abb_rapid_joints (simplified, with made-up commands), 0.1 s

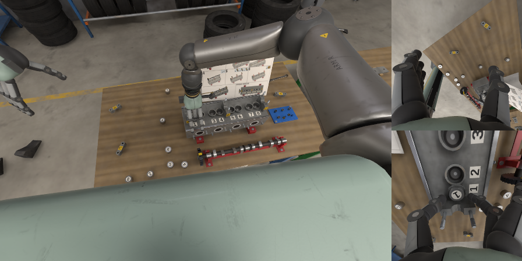R joints 89 14 -112 88 -68 0 -20, 519 -46 158, 0 0 -100, -100 -8 0, 42, tips 0 -31 145, 23 103 129, 0 29 147, -23 103 129. L joints 141 56 -143 98 -79 25 -91, 507 440 400, 0 0 -100, 84 -54 0, 126, tips 0 76 145, 23 -74 147, 0 -74 147, -23 -74 147. Torso joints 858. Base. Camera 118 -6 783, 44 -6 -90, -13 -99 0
T_ROB_R: MoveAbsJ [89.4,13.7,-112.0,87.9,-67.7,0.1,-20.0], v10, fine, tool0;
T_ROB_R: g_MoveTo 41.8;
T_ROB_R: Set_thumb [0.0,-30.6,145.0];
T_ROB_R: Set_index [23.0,102.5,129.0];
T_ROB_R: Set_middle [0.0,28.9,146.7];
T_ROB_R: Set_ring [-23.0,102.5,129.0];
T_ROB_L: MoveAbsJ [140.9,55.7,-142.8,97.6,-78.9,24.8,-91.1], v10, fine, tool0;
T_ROB_L: g_MoveTo 126.1;
T_ROB_L: Set_thumb [0.0,75.7,144.9];
T_ROB_L: Set_index [23.0,-74.1,146.5];
T_ROB_L: Set_middle [0.0,-74.1,146.5];
T_ROB_L: Set_ring [-23.0,-74.1,146.5];
Set_torso [857.5];
Set_base [0.0,0.0,0.0];

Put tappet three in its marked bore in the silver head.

T_ROB_R: MoveAbsJ [92.7,14.4,-111.4,90.6,-69.2,2.3,-18.3], v200, fine, tool0;
T_ROB_R: g_MoveTo 42.1;
T_ROB_R: Set_thumb [0.0,-31.5,144.9];
T_ROB_R: Set_index [23.0,102.3,129.0];
T_ROB_R: Set_middle [0.0,29.2,146.7];
T_ROB_R: Set_ring [-23.0,102.3,129.0];
T_ROB_L: MoveAbsJ [140.6,55.9,-142.8,97.8,-78.5,24.4,-90.9], v20, fine, tool0;
Set_torso [861.3];
